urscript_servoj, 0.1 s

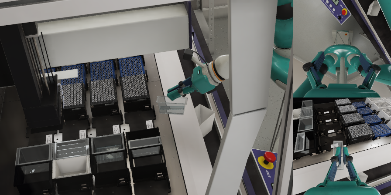R joints -16 47 79 -81 74 110, 652 -256 95, 39 -73 -56, -86 -51 5, 5. L joints -45 22 67 -14 105 43, 371 19 311, 0 0 -100, 0 -100 0, 96. Torso joints 534. Camera 1524 421 1014, -57 -51 -64, -61 79 -8
servoj([-0.2736, 0.8142, 1.3839, -1.4206, 1.2854, 1.9240]) # right
rq_move(243) # right
servoj([-0.7903, 0.3789, 1.1707, -0.2513, 1.8359, 0.7538]) # left
rq_move(0) # left
set_torso([0.534])

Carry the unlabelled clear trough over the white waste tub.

servoj([-0.2605, 0.8443, 1.4188, -1.4416, 1.2724, 1.9870]) # right
rq_move(255) # right
servoj([-0.7917, 0.3769, 1.1733, -0.2518, 1.8348, 0.7551]) # left
